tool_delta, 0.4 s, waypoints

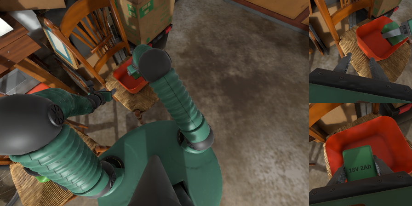R -152 705 525, -29 89 35, 77 0 64, 70. L -286 648 335, 1 74 67, 100 0 -2, 54. Base. Head -21 69. Camera 1339, 0 93 36, 100 0 0

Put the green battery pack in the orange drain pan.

R501478590501500499490 L500500500 B500500500
